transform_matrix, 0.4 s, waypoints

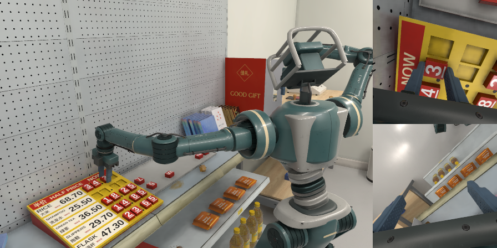R 347 -231 1262, 0 0 -100, 0 100 0, 110. L 357 718 1000, 16 10 -98, -84 -51 -19, 35. Base. Camera -777 798 1561, 89 -35 -30, -38 -92 -4
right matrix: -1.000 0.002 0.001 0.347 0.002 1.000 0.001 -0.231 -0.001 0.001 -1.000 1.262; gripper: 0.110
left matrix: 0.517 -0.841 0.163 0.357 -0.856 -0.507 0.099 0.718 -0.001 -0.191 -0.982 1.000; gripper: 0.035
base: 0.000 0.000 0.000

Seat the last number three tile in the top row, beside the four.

right matrix: -1.000 0.002 0.001 0.347 0.002 1.000 0.000 -0.231 -0.001 0.000 -1.000 1.262
left matrix: 0.516 -0.841 0.163 0.357 -0.856 -0.506 0.100 0.718 -0.001 -0.191 -0.981 1.000; gripper: 0.050
